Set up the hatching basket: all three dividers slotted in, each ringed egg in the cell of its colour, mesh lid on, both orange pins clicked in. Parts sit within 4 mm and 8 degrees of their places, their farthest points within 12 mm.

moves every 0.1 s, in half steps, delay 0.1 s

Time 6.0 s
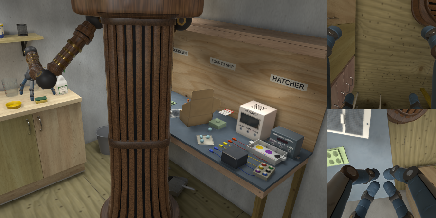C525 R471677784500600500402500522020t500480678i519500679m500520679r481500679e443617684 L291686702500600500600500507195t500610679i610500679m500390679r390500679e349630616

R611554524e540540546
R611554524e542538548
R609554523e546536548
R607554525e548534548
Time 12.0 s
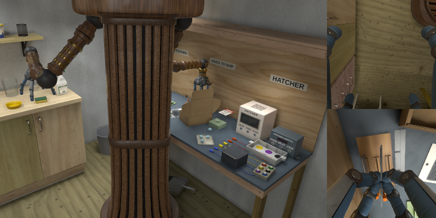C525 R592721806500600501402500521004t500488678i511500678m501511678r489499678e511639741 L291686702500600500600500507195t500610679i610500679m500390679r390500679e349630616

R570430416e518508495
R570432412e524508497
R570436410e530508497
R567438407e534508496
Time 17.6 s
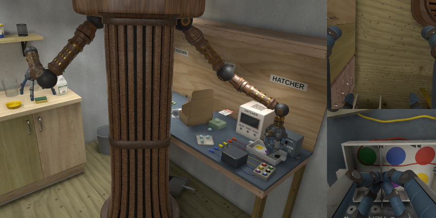C525 R688743633499600500509500600004t500488678i511500678m501511678r489500678e609634687 L292686702500600500600500507195t500610679i610500679m500390679r390500679e349630616

R500512500
R500512500
R500512502i475496482r523507484
R500512502
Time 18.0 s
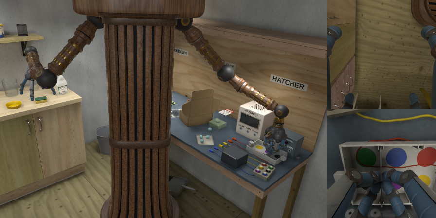C525 R688745633500600500509500600004t500488678i511500678m500511678r489500678e609634686 L292686702500600500600500507195t500610679i610500679m500390679r390500679e349630616

R500512500
R500512500
hold
R500504502
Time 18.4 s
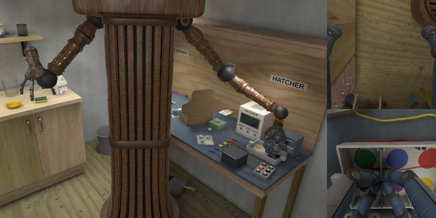C525 R688747633500600500509500600004t500488678i511500678m500511678r489500678e609634684 L292686701500600500600500507195t500610679i610500679m500390679r390500679e349630616

hold
hold
R500500500
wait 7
Rt501511493i482497488m497484490r516504490
Rt500503498i494499497m499495497r505502497
Rt500499500i501499500m499501500r499500500
Rt500499500i502499500m499502500r498501500
Rt500498500i502499500m499502500r498501500
Ri502500500m500502500r498501500
Rt500494500i506500500m500507500r493501500
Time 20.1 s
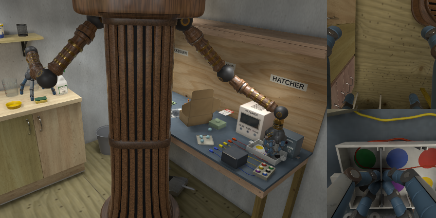C525 R688747633500600500509500600009t500485678i514500678m501514678r486499678e609634684 L292686702500600500600500507195t500610679i610500679m500390679r390500679e349630616

Rt500490500i510500500m499511500r489501500
Rt500492500i508500500m499508500r491501500
Rt500497501i504500501r495500501
Rm500501501r499500501
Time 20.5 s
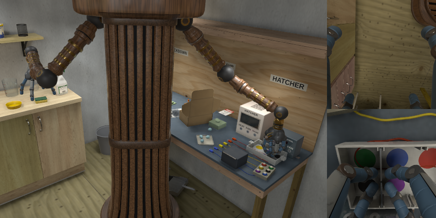C525 R688747633500600500509500600027t500476678i523500678m500523678r477500678e609634684 L292686702500600500600500507195t500610679i610500679m500390679r390500679e349630616

hold
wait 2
R500472502
R496446506
R481434523
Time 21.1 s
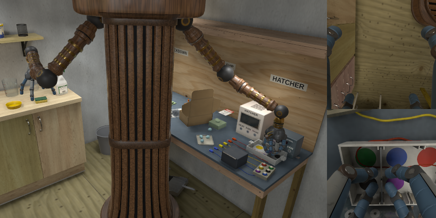C525 R688743633500600500509500600027t500477679i523500679m500524679r477500679e609634685 L292685701500600500600500507195t500610679i610500679m500390679r390500679e348630616

R464436542
R451438559
R441442567
R439444571
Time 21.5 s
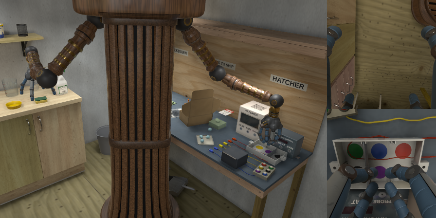C525 R680730642501600500509500600027t500477679i523500679m500523679r477500679e599639700 L292686702500600500600500507195t500610679i610500679m500390679r390500679e349630616

R437448571
R437452571500502504500
R437454571500506504500e431512554
R438452573502508502500e439498565
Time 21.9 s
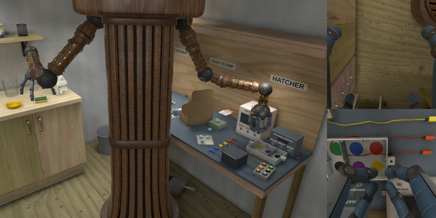C525 R666718658501600499510501599027t500477679i523500679m500523679r477500679e581645713 L292686702500600500600500507195t500610679i610500679m500390679r390500679e349630616

R436452577502512502500e457470594
R432452583502514504500e457458604
R432452591502514506500e444464591
R437454593500514504500e436468577
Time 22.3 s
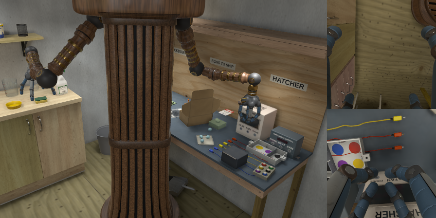C525 R652708675501600500519500598027t500477679i523500679m500523679r477500679e568641732 L292686702500600500600500507195t500610679i610500679m500390679r390500679e349630616

R443456599500516504500e434464573
R447458603500516504500e433458569
R453464606500514504500e435454567
R462470612502514504500e439452563
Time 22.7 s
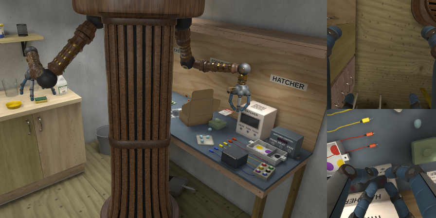C525 R640698696501600499530500595027t500477679i523500679m500523679r477500679e552634748 L292686702500600500600500507195t500610679i610500679m500390679r390500679e349630616

R472476618502516504500e445450557
R482482621500516502500e448448551
R490488621500514502500e454450544
R492492621500514502500e462452538
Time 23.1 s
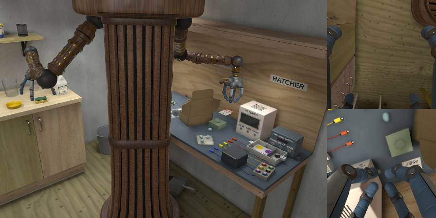C525 R634693722500600500541500591027t500477679i523500679m500523679r477500679e539623760 L292686702500600500600500507195t500610679i610500679m500390679r390500679e349630616

R492494621502514502500e464454534
R488498619502514500500e461472520
R479508609500514500500
R471520600500514500500
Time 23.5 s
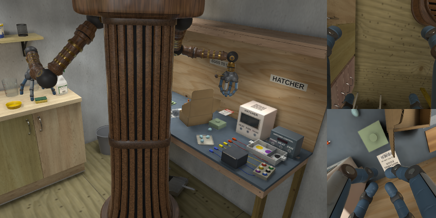C525 R631693749500600500551501586027t500477679i523500679m500523679r477500679e531615767 L292686702500600500600500507195t500610679i610500679m500390679r390500679e349630616

R456536586502512500500
R440552575502512500500
R431562568502514500500e438494495
R427566566502514500500e440492493
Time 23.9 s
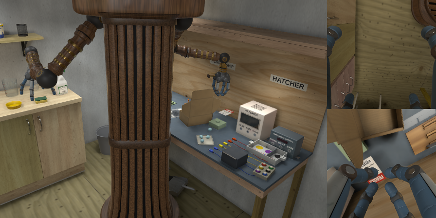C525 R619702767500600499559501581027t500477679i523500679m500523679r477500679e520613767 L292686702500600500600500507195t500610679i610500679m500390679r390500679e349630616

R425570562502514500500e445496491
R425572560500514500500e449500489
R427572560500516500500e457502488
R425570560502516500500e463504486
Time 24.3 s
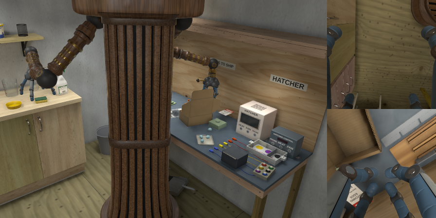C525 R602717781500600499568501573027t500477679i523500679m500523679r477500679e508612765 L291686702500600500600500507195t500610679i610500679m500390679r390500679e349630616

R425570560502514500500e467504486
R425570558500514500500e475506487
R429568556500514500500e483506489
R432562551502512500500e490508491
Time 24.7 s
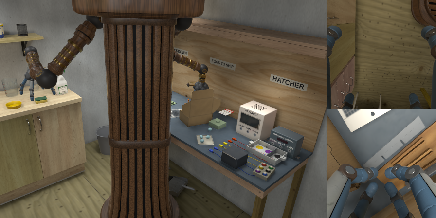C525 R586733795500600499576501565027t500477679i523500679m500523679r477500679e501613762 L291686702500600500600500507195t500610679i610500679m500390679r390500679e349630616

R444550543502508500500
R460538532
R479520517
hold
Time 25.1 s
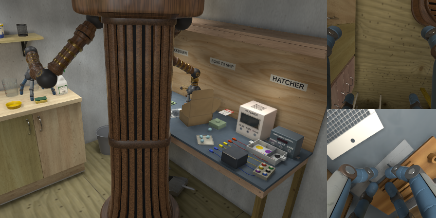C525 R574743803500600499579500561027t500477679i523500679m500523679r477500679e500615760 L291686702500600500600500507195t500610679i610500679m500390679r390500679e349630616

hold
hold
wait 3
R504500498
hold
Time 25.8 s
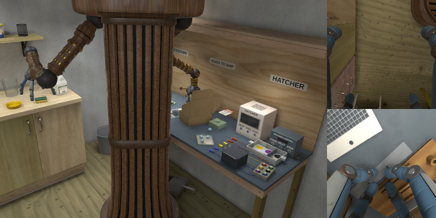C525 R574743804500600500579500561027t500477679i523500679m500523679r477500679e500615760 L291686702500600500600500507195t500610679i610500679m500390679r390500679e349630616

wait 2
Rt500494499i505500500m500494499r495500500
Rt500493500m500490495
Rt500483505i505500500m500490495r495500500
Rt500483505i505500500m500490495r494500501
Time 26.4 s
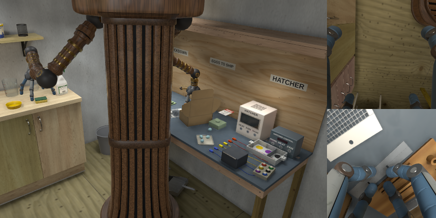C525 R574743804500600500579500561026t500470679i527500679m500517676r473500679e500615760 L291686702500600500600500507195t500610679i610500679m500390679r390500679e349630616

Rt500483504i505500500m500490494r494500500
Rt500483503i506500501m500490494r494500501
Rt500483502i507500501m500491494r493500501
Rt500483501i507500501m500491493r492500501
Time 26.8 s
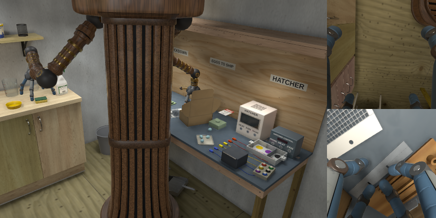C525 R574743804500600500579500561038t500447685i533500679m500505669r466500679e500615760 L292686702500600500600500507195t500610679i610500679m500390679r390500679e349630616

Rt500482500i507500501m500491493r492500501
Rt500482500i508500501m500491493r492500501
Rt500482499i508500501m500492493r492500501
Rt500482498i508500501m500492492r492500501
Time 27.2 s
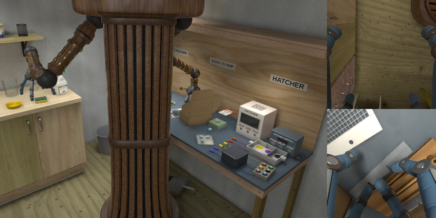C525 R574743804500600500579500561050t500424686i542500681m500494661r457500681e500615760 L291686702500600500600500507195t500610679i610500679m500390679r390500679e349630616

Rt500482497i508500501m500492492r492500501
R502502498t500483496i508500501m500493492r492500501
R502504498t500483495i508500500m500493492r492500500
R502504496t500483494i507500500m500493491r493500500
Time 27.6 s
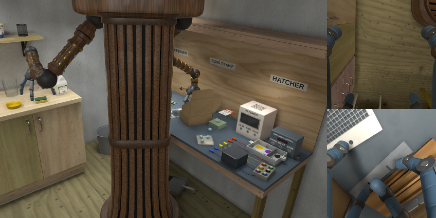C525 R574744804500600500579500561064t500401682i551500682m500485652r447500682e500615760 L291686702500600500600500507195t500610679i610500679m500390679r390500679e349630616

R504504496t500483494i507500500m500493492r493500500
R504504496t500483493i508500500m500494492r492500500
R502504498t500484492i508500500m500496494r492500500
R502504498t500484491i508500500m500498495r492500500
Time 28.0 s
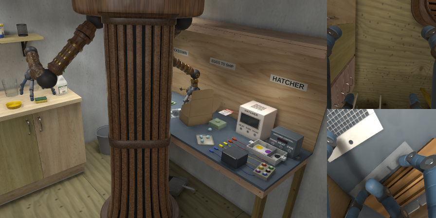C525 R574745803500600500579500561078t500379674i560500682m500477642r438500682e500616759 L292686702500600500600500507195t500610679i610500679m500390679r390500679e349630616

R502504496t500485490i508500499m500499496r493500499
R502504496t500485489i507500499m500499496r493500499
R502504498t500488491i507500499m500499497r493500499
R504504498t500492494i508500499m500500496r492500499
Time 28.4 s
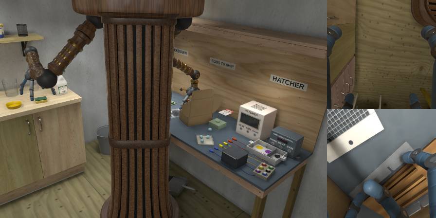C525 R574746803500600500579500561097t500359661i569500681m500475636r430500681e501617759 L291686702500600500600500507195t500610679i610500679m500390679r390500679e349630616

R502504498t500494496i508500499m500500497r492500499
R502506498t500495496i508500499m500500497r492500499
R502504498t500497497i507500499m500500496r494500499
Rt500500499
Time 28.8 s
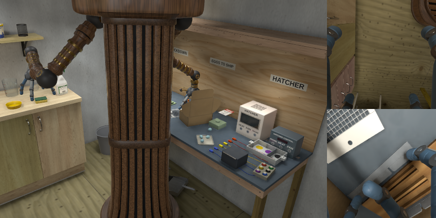C525 R574747803500600500579500561105t500350654i578500680m500475632r420500680e501617759 L292686702500600500600500507195t500610679i610500679m500390679r390500679e349630616

R502500498m500500496
Rt500499499m500500496
Rm500500496
hold
R502504498m500500499
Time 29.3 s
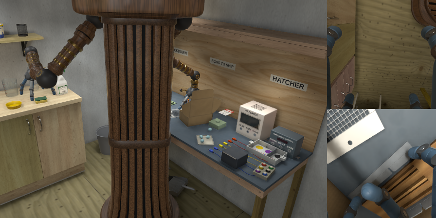C525 R574747803500600500579500561106t500350653i582500679m500475626r418500679e501618759 L291686702500600500600500507195t500610679i610500679m500390679r390500679e349630616

R502508498
R502510498
R502510498
R502510498
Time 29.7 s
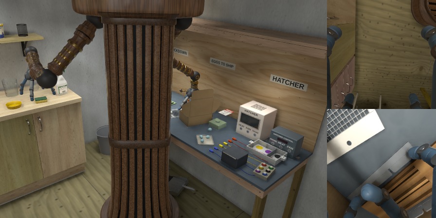C525 R574749803500600500579500561106t500349653i582500679m500475625r418500679e502618758 L291686702500600500600500507195t500610679i610500679m500390679r390500679e349630616

R502510498
R502510498
R502500498i501500500
hold
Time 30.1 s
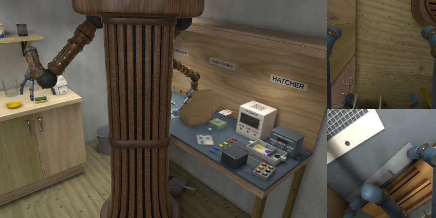C525 R575750803500600500579500561106t500349653i582500679m500475625r418500679e503619758 L291686702500600500600500507195t500610679i610500679m500390679r390500679e349630616

Ri501500500
hold
hold
Rr500501500
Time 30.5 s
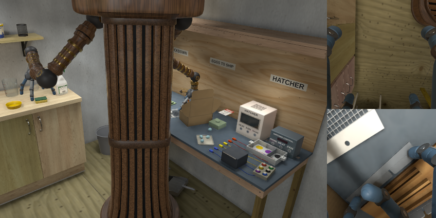C525 R575750803500600500579500561106t500349653i582500679m500475625r418500679e503619758 L292686702500600500600500507195t500610679i610500679m500390679r390500679e349630616

R500500498i500501500
R494502498500496500500
R486504501500492502500
R478506501500486502500i500499500r500499500
R472506503500484500500i500498500r501498500
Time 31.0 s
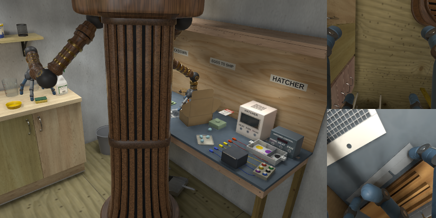C525 R572750803500600500576500565106t500349653i582501679m500475625r417501679e502619757 L291686702500600500600500507195t500610679i610500679m500390679r390500679e349630616

R470506507500484500500i500497501r503498500
R471504513500484500500i501497501r504498500
R473504517500486500500r505499501
R475506517500486500500r505500501
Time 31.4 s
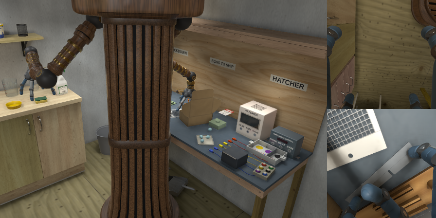C525 R566750806500600500568500573106t500349653i583499679m500475625r418499678e498620755 L291686702500600500600500507195t500610679i610500679m500390679r390500679e349630616

R475506517500486500500
R473506519500486500500i499503500r498503501
R473506519500486500500i499505499r495504500
R475506517500486502500i499506499r494505500
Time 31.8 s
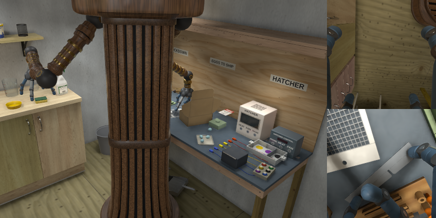C525 R560750810500600500560500580106t500349653i581500679m500475625r418500679e496620754 L291686702500600500600500507195t500610679i610500679m500390679r390500679e349630616

R481504513500490502500i501504500
R488504509500492500500i503500500r501501500
R494504504i502497500r508498500
R502498498500500500500i501496500r511495501
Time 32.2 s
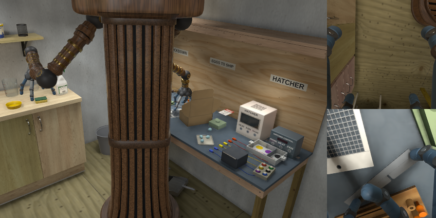C525 R556751813501600499554500584106t500349653i582504678m500475625r413503678e495621753 L292686702500600500600500507195t500610679i610500679m500390679r390500679e349630616

Ri499493501r511493501
Rr505496500
Ri499499501r498501500
Ri499503500r494504500
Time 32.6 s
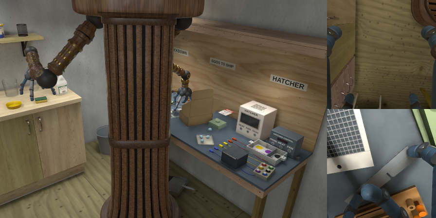C525 R556750812501600499555500584106t500349653i583497679m500475625r423497679e495621753 L292686702500600500600500507195t500610679i610500679m500390679r390500679e349630616

Ri499506500r493504500
R500502496502498502500i499507499r494503499
R498504494502492502500r499500500
R502500498500500500500i501500500r501499500
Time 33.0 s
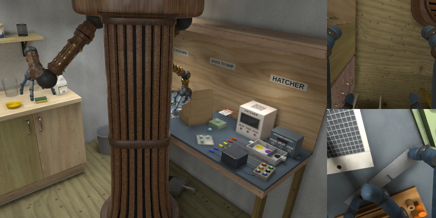C525 R556750812500600500554500584106t500349653i581504679m500475625r416501679e494621753 L291686702500600500600500507195t500610679i610500679m500390679r390500679e349630616

Ri501496500r504498501
hold
Rr501500500
Ri500499500
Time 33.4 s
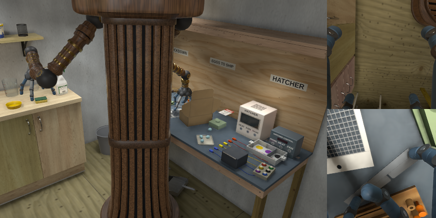C525 R556750812501600499554500584106t500349653i582501679m500475625r418499679e494621753 L292686702500600500600500507195t500610679i610500679m500390679r390500679e349630616

Rr501501500
R502502498r500502500
R502504498
R500506498500496502500
R496504496502492502500
R492504492502486504500i501499501
